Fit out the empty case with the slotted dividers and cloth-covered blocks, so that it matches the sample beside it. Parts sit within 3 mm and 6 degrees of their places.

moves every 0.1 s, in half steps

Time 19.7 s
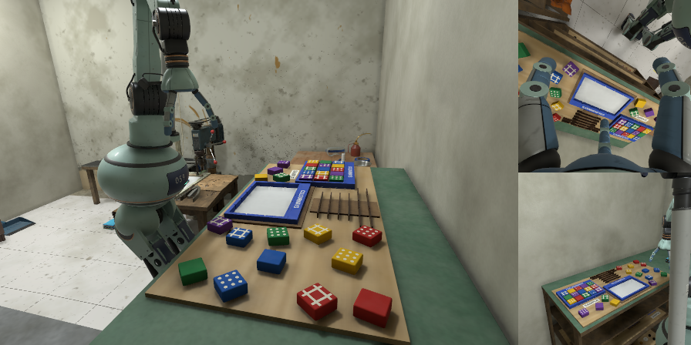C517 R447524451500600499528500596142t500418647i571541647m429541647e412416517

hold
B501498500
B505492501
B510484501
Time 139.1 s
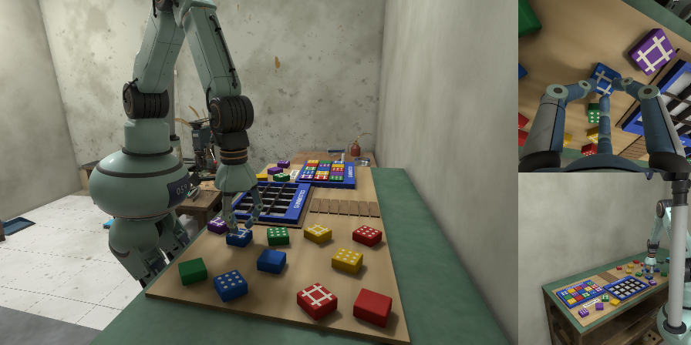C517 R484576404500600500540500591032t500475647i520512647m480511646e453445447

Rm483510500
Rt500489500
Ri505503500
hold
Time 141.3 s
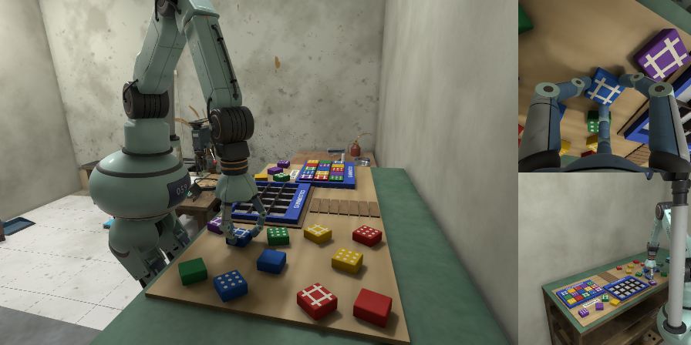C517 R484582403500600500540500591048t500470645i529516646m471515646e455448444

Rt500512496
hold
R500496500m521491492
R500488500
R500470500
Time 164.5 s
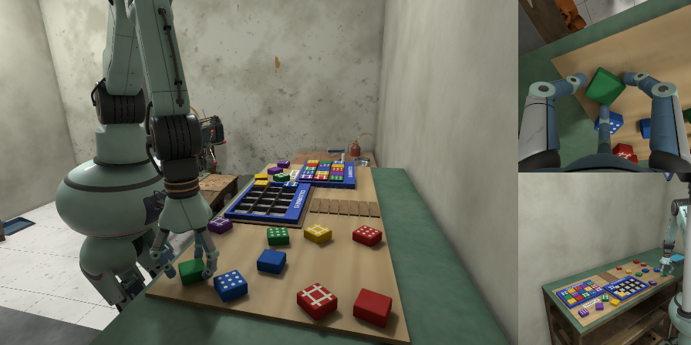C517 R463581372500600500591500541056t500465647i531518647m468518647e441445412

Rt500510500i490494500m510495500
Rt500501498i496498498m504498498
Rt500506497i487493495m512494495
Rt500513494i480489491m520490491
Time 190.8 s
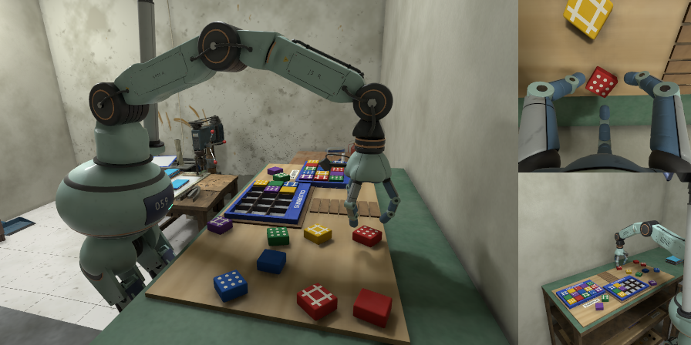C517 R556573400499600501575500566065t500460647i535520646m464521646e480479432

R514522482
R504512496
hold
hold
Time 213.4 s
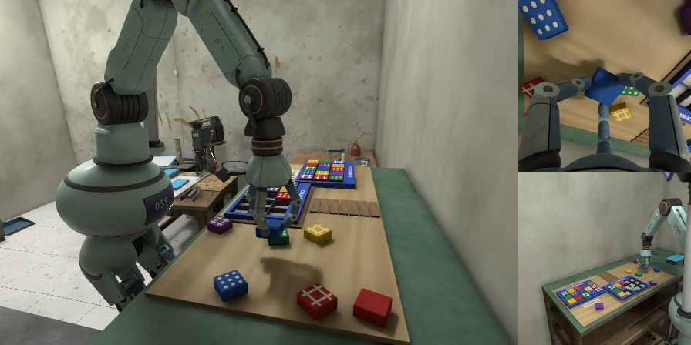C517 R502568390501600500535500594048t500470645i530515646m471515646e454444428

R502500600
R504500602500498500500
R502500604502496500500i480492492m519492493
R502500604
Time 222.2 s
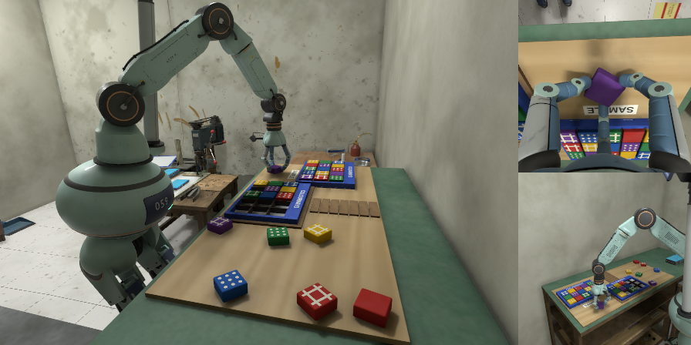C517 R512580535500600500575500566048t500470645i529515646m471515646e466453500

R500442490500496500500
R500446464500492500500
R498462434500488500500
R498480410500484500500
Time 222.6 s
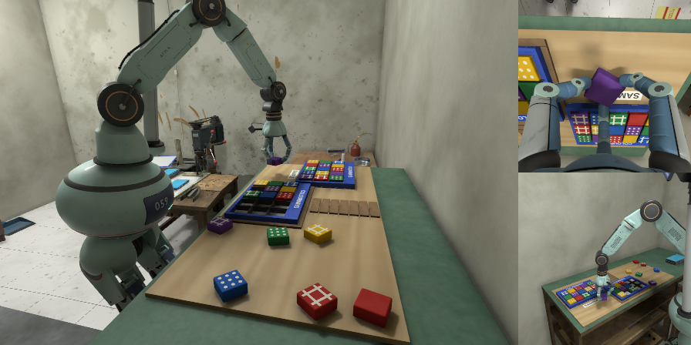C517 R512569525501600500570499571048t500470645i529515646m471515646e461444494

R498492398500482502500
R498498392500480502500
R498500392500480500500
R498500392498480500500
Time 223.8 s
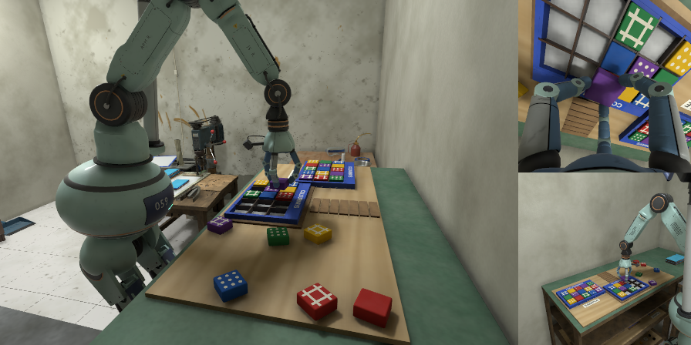C517 R511569454500600500534500594048t500470645i529515646m471515646e458437459

R498520420500486500500
R500532452500490500500
R500534482
R500524498
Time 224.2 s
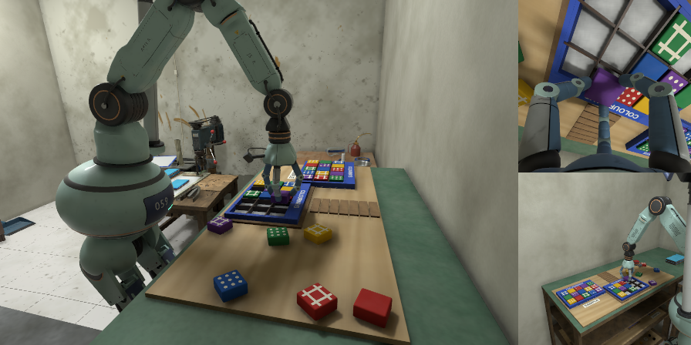C517 R511575445500600500528499596048t500470645i529515646m471515646e462441453

R500510502498500498500
hold
hold
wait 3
R500502500
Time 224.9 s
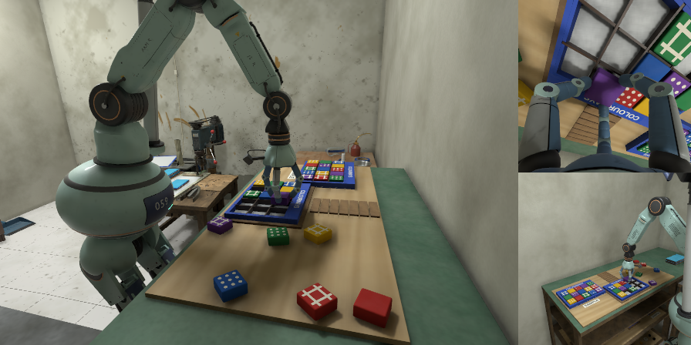C517 R511576446501600500528500596048t500470645i529515646m471515646e462441453

R500506498
R500508498
R500508500
R500508500
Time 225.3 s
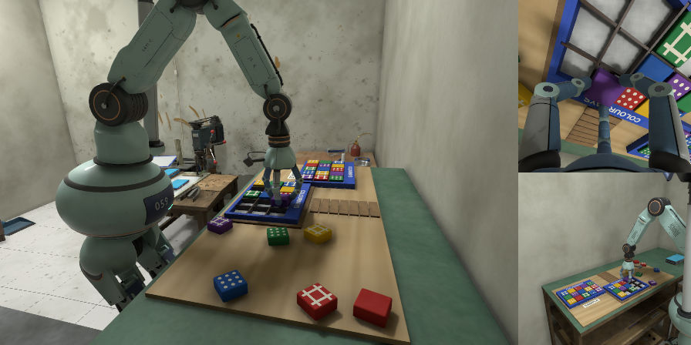C517 R511577445501600500528500596048t500470645i529515646m471515646e463442453

R500508500
R500508500i479493492m521493492
R500508500
R500506500
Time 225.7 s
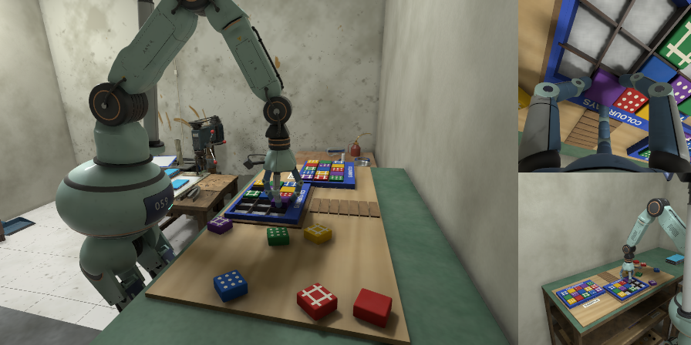C517 R511579445501600500528500596048t500470645i529516646m471515646e464443453

hold
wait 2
Rt500505499i489496497m511496497
Rt500499500i499500500m501500500
Rt500498500i502501500m498501500
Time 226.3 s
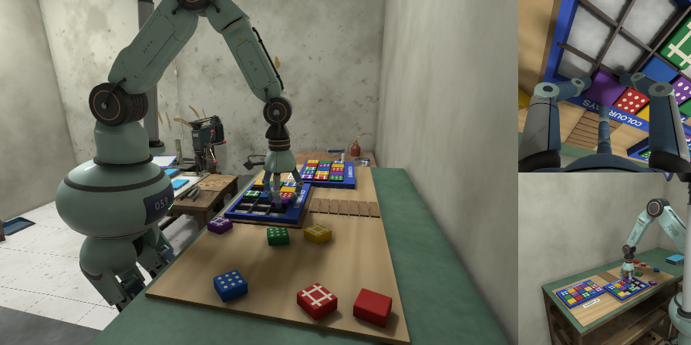C517 R511579445501600500528500596050t500469645i530516646m470516646e465444453

Rt500496500i503502500m497502500
Rt500493500i505503500m496503500
Rt500493501i504504500m496504500
Rt500495501i502502500m497503500
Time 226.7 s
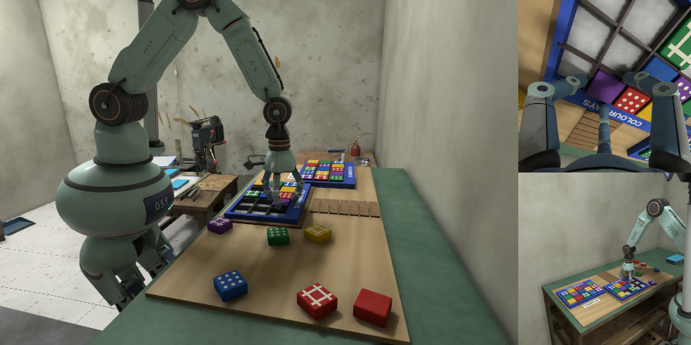C517 R511579445501600500528500596062t500462646i535519646m466519646e465444453

Rt500497501i501501500
R500496500
R500492500
R498482498
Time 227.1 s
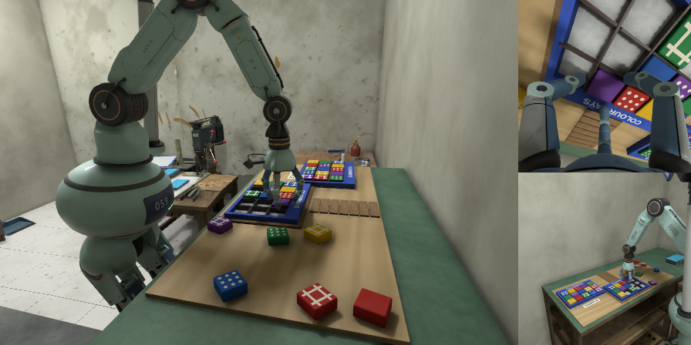C517 R511578445501600500528500596064t500460646i535520646m465520646e464443453

R496468492500504502500
R490464472500510502500
R480472444500516500500
R470484420500522500500
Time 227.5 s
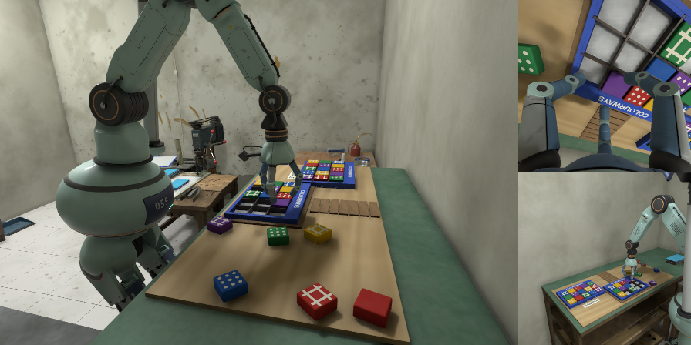C517 R508572437501600500537500593064t500460646i535520646m465520646e459439451

R466494408500524500500
R466498406500524500500
R466500406498524500500
R466500406498524500500
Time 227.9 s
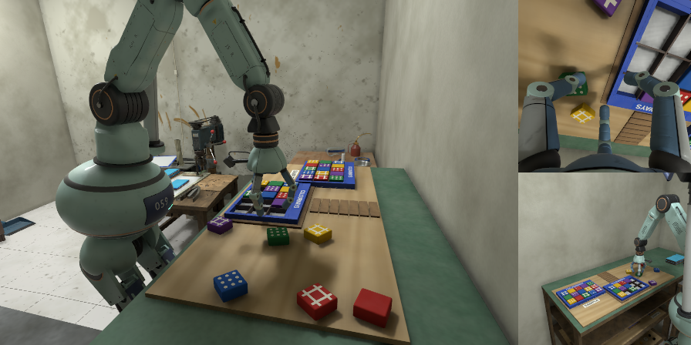C517 R501571416501600500553500585064t500460646i535520646m465520646e455439441

R466500402498524502500
R466500402500524502500
R466502406500524500500
R464500406498526500500
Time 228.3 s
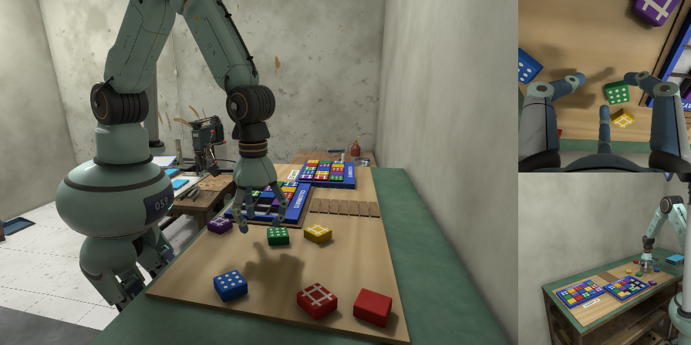C517 R494571395501600500568500573064t500460646i535520646m465520646e452441431

R464500404498526500500
R466500406500524500500
R466500406500524500500
R466502406498524502500
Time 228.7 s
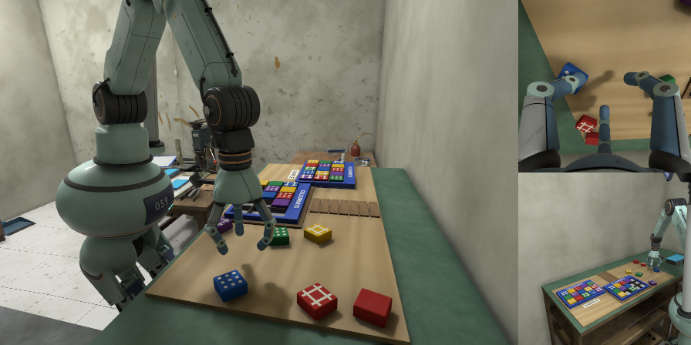C517 R486571374501600500580499559064t500460646i535520646m465520646e449444420

R468506410498522502500
R474514428500518500500
R484524458500514500500
R494522482498508500500
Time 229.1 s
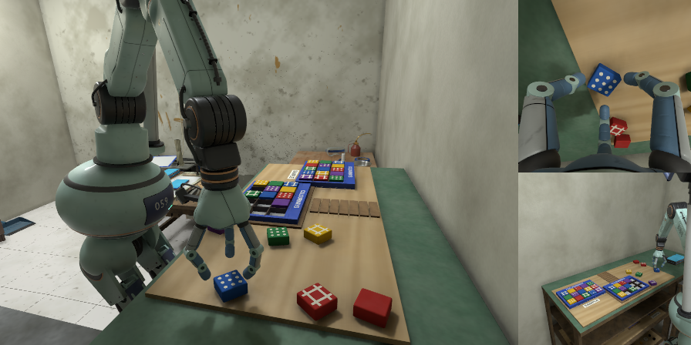C517 R482575361500600501587500549064t500460646i535520646m465520646e447450411

R498512494
R500504500
R500502500
hold
hold
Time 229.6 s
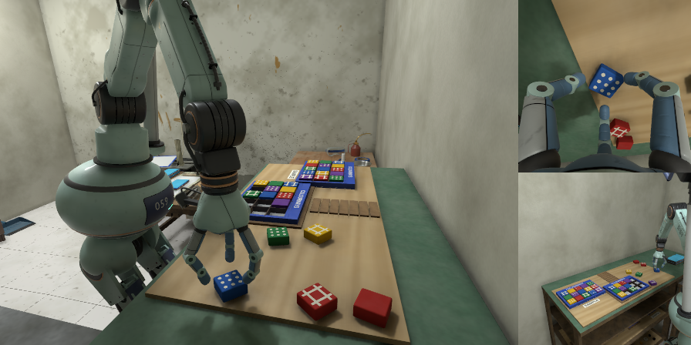C517 R481576360500600500587500549064t500460646i535520646m465520646e447451410

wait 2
R502506502
R502514502
R502520500
R500522498
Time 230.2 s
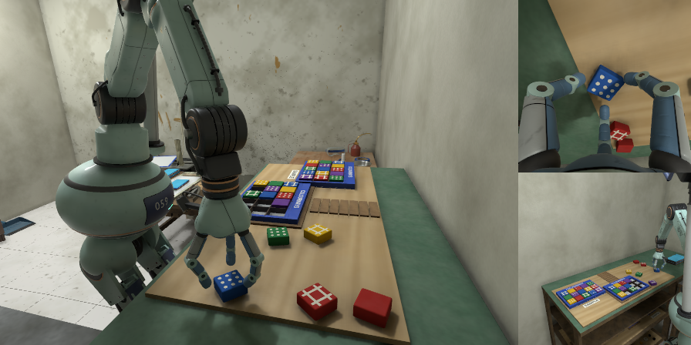C517 R482578360500600500587500549064t500460646i535520646m465520646e448453410

R500520500
R500514500
hold
hold
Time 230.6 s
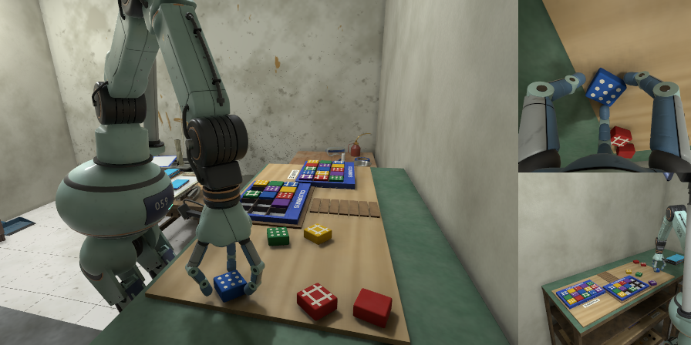C517 R482582360500600500587500549064t500460646i535520646m465520646e449455409

hold
Rt500511500i490495500m510494500
hold
Rt500510500i491495500m510495500
Rt500500499i496498499m504499499
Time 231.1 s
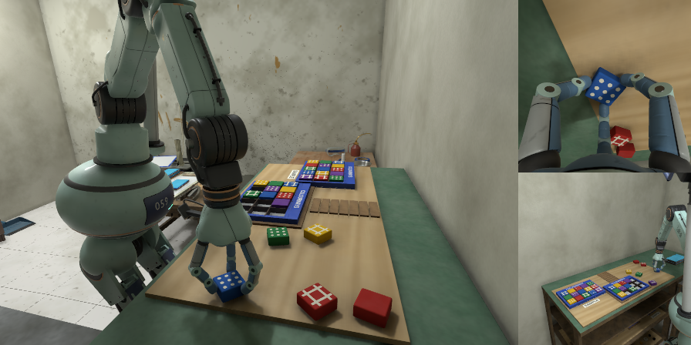C517 R482581360500600500587500549050t500470647i530517647m470516647e449455409

Rt500505497i488494495m511494495
Rt500511495i481490492m519490492
Rt500513495i480491492m520491492
Rt500512496m519492493
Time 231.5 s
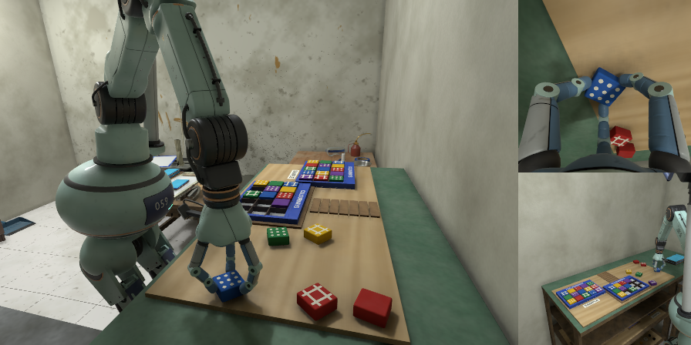C517 R482581360500600500587500549047t500470645i529515646m470515646e449455409

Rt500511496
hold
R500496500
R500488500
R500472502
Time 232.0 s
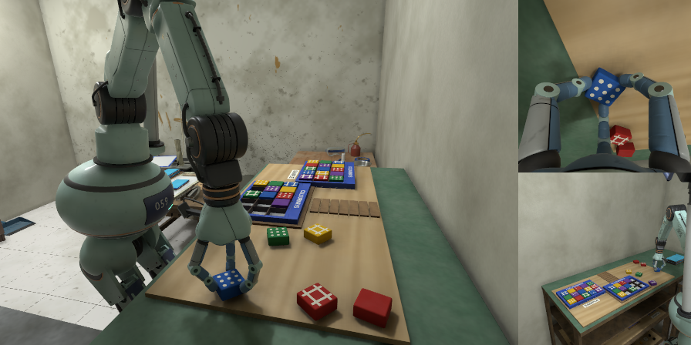C517 R482580360500600500587500549047t500471645i529515646m471515646e448454409

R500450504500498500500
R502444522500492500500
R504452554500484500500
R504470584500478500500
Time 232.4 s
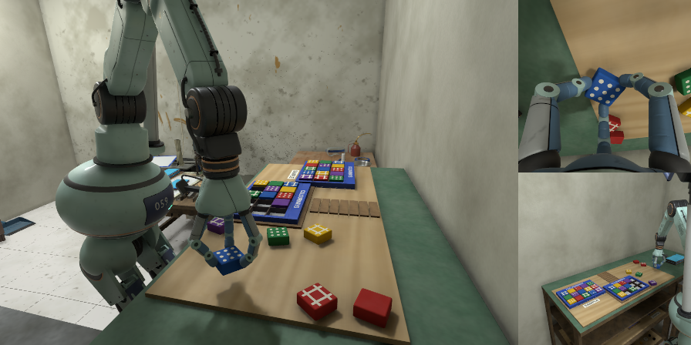C517 R482570366500600499584500554047t500471645i529515646m471515646e446446416

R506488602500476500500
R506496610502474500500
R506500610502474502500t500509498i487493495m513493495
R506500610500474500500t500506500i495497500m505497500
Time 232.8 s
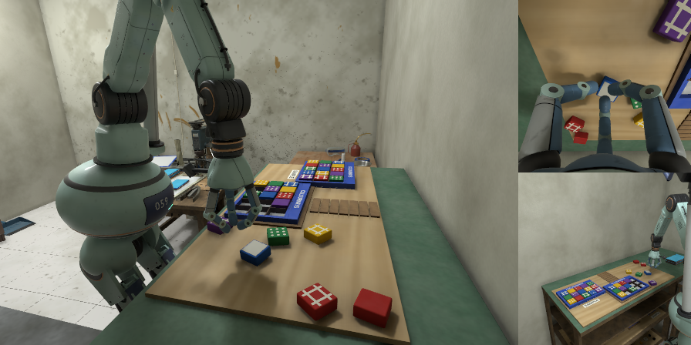C517 R483568389500600499572500569012t500482641i510506639m489507639e446437428

R506500590500480500500t500490506i514508508m487507508
R502500542502490500500t500487506i516509508m485509508
Rt500489504
hold
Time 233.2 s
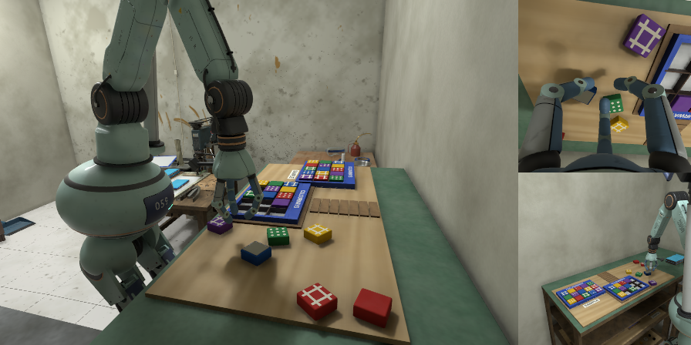C517 R484568401500600499565500576036t500473647i522513646m478513646e446435434

R504500494500500500500t500493500i507504500m493504500
R518500474t500487500i512507500m488507500
R532504450
R540512434
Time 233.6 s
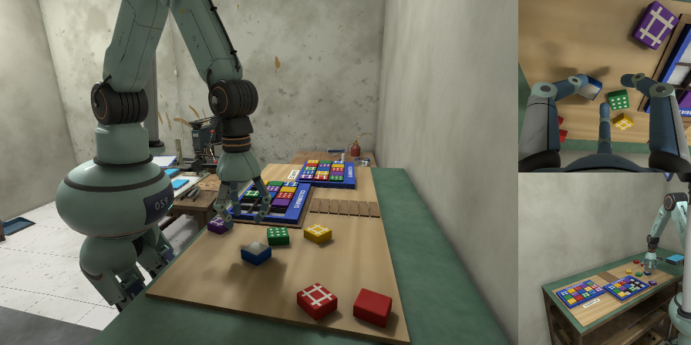C517 R487569395500600499565500576059t500462647i532519646m468519647e448437431

R540522436
R526532460500502500500
R510534484
R502522496500500500500
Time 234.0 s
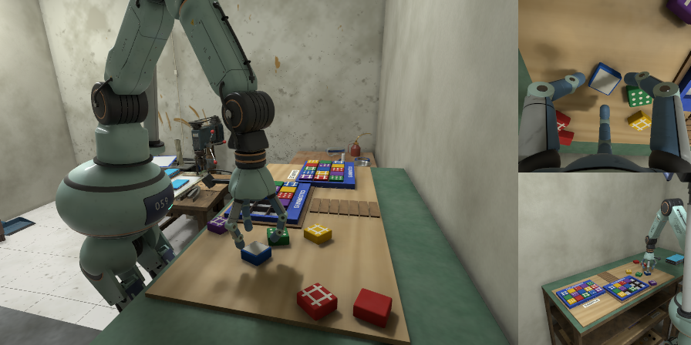C517 R493575386500600500566500575065t500460647i535520646m465520647e453445424

R500510500
hold
hold
hold
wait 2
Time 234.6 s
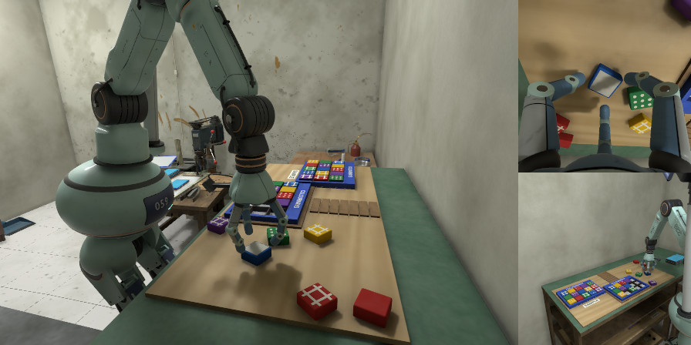C517 R493576386500600500566500575065t500460647i535520646m465520647e453446424

R498508496
R498518494
R500524496
R500526500
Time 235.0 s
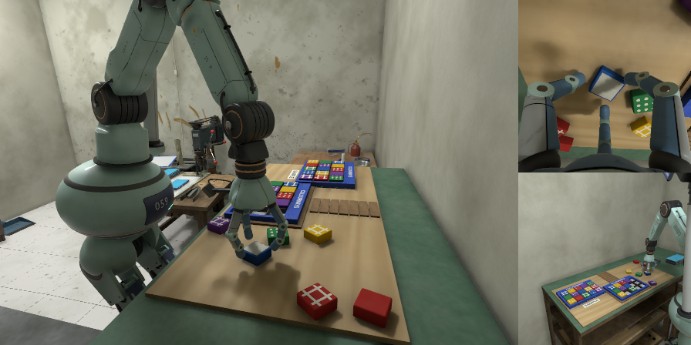C517 R493579385500600500566500575065t500460647i535520646m465520647e455448422

R500526500
R500522500
R498514500
hold
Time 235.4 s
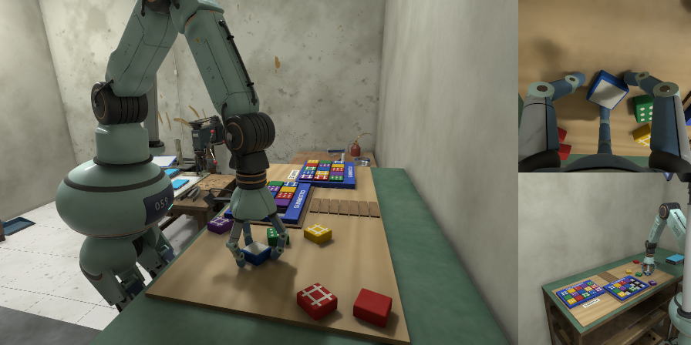C517 R493584385500600500566500575065t500460647i535520646m465520647e456451421

hold
hold
Rt500505500i496497500m504497500
hold
Rt500505500m504497500
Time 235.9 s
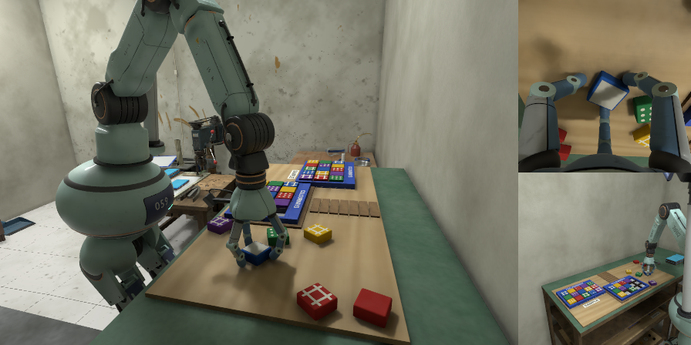C517 R493584385500600500566500575059t500463647i533519646m467519647e456451421

Rt500504500i496498500m505498500
Rt500503499m503498499
Rt500504499i494497499m506497499
Rt500503499
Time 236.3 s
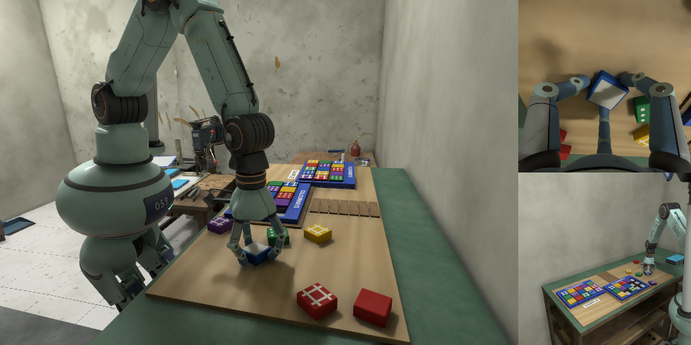C517 R493584385500600500566500575051t500468646i531517647m470516647e456451421

Rt500504499i494497498m507497498
hold
hold
Rt500497501i497501500m502501500
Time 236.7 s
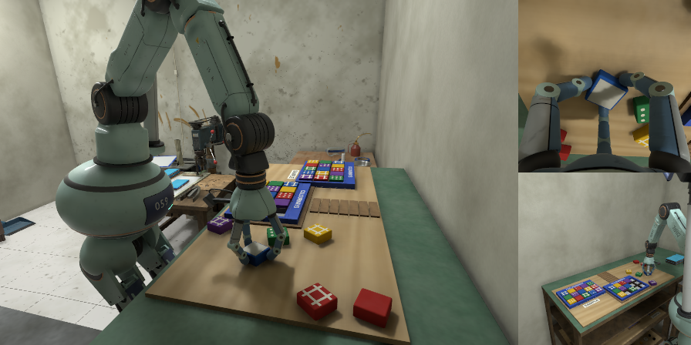C517 R493584385500600500566500575048t500470645i531515646m470515646e456451421

Rt500496502
Rm502502501
Rt500499500i496501500m503501500
Ri495500500m504501500
hold
Ri494499500m505500500
Rm505500499
Ri494499499m506500499
R500500500
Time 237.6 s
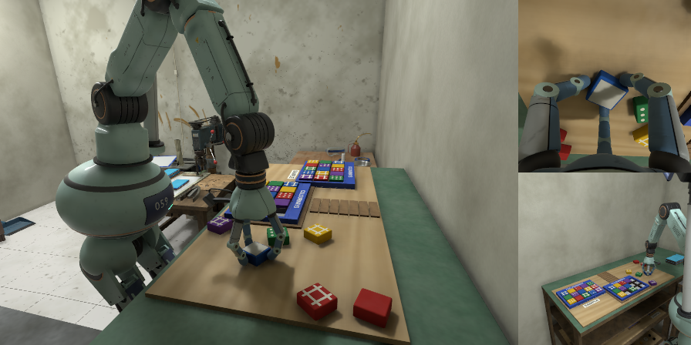C517 R493584385500600500566500575052t500467646i530517648m470517647e456451421

R500496498i493499498m507500498
R498492498
R498490496
R496490496i493499498m508499498
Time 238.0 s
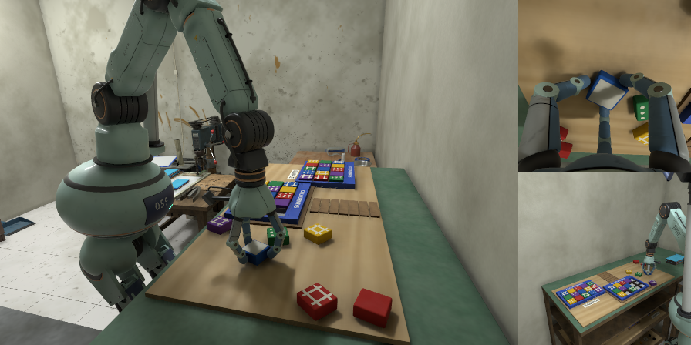C517 R493582385500600500566500575052t500467646i530517647m470517647e456450421

R494488494i492499498
R492488492
R492488490m509498498
R492488490i491499498
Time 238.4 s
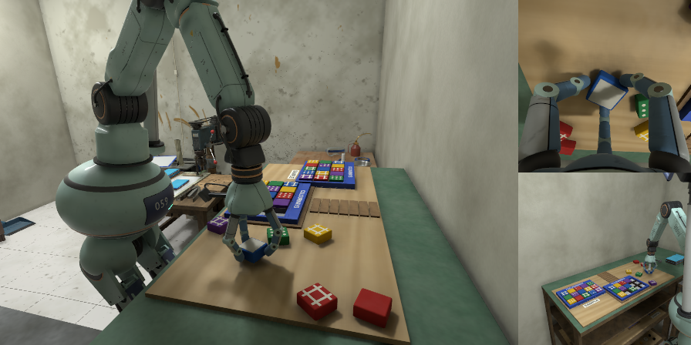C517 R491580383500600500566500575051t500467646i530517647m470517647e454448421

R490488488i491499497
R488492488m510498497
R488494488i491499497
R488496486m511498497
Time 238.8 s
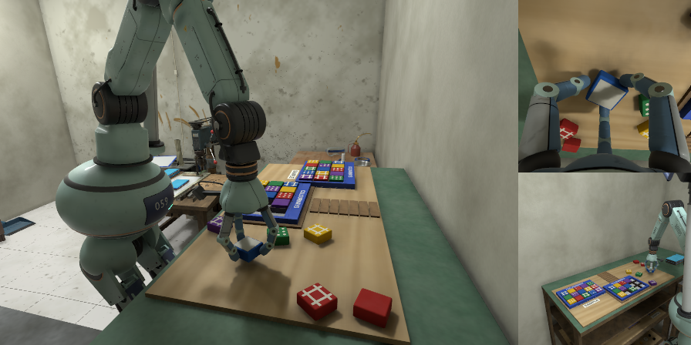C517 R489578380500600500566500575051t500467646i530517647m470517647e452447420

R488496486i490499497
R488498488
R490500490i489498497
R492502490i489498498m511498498
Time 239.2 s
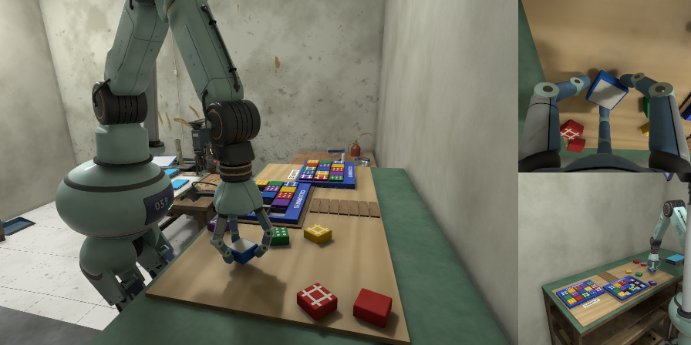C517 R486577378500600500566500575051t500467646i530517646m470517647e451447419

R494502492
R496500496i488498498m512497497
hold
hold
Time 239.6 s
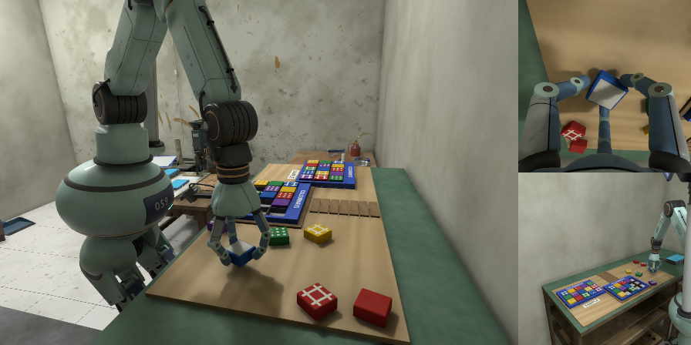C517 R485577377500600500566500575051t500467646i530517647m470516647e450447418

Ri487498497
Rm513498497
hold
Ri487498497
Rt500498500i488499497m512499497
hold
Rt500499500
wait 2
Rm512500496
Ri489500496
hold
